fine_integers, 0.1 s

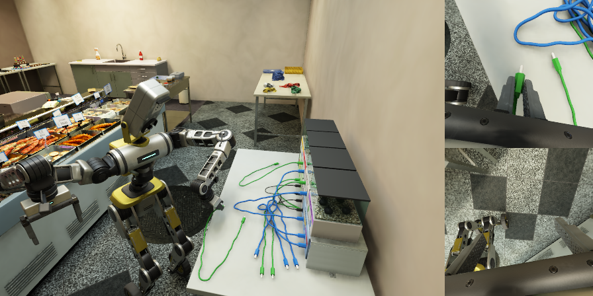R 350 -461 361, 0 0 -100, 0 -100 0, 110. L 410 173 81, 6 55 -83, 99 -10 0, 14. Base. Camera 1105 -544 911, -61 65 -45, 74 68 -2
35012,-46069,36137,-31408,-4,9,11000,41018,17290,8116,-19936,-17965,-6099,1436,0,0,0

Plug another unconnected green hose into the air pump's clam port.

35001,-46060,36150,-31416,-3,-1,11000,39231,21793,9533,-21755,-16667,-6141,32,9,7,-2
